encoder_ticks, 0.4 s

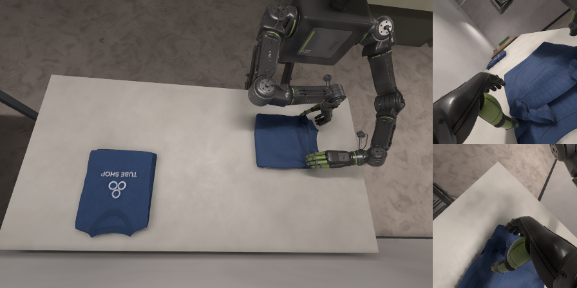R joints 84 13 -93 110 81 -73 7, 323 48 881, 1 -36 -93, 0 93 -36, 86, tips 15 -4 124, 21 97 125, 4 97 125, -13 97 121, -27 94 107. L joints 59 28 -57 68 113 -66 -69, 542 47 877, 1 -39 -92, -1 92 -39, 85, tips 15 3 124, 21 -96 125, 4 -97 125, -12 -97 121, -28 -96 106. Torso joints 386. Base. Camera 773 -495 1740, -31 9 -95, -2 99 10
3008,2198,994,3304,2969,1222,2132,86,15,-4,124,21,97,125,4,97,125,-13,97,121,-27,94,107,2721,2367,1400,2822,3330,1300,1261,85,15,3,124,21,-96,125,4,-97,125,-12,-97,121,-28,-96,106,386,0,0,2048

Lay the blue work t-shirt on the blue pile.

2973,2288,1035,3360,2955,1305,2095,85,15,-4,124,21,97,125,4,97,125,-13,97,121,-27,98,106,2796,2360,1332,2861,3242,1277,1382,85,15,4,125,21,-97,125,4,-97,125,-12,-98,122,-28,-98,106,385,0,0,2048
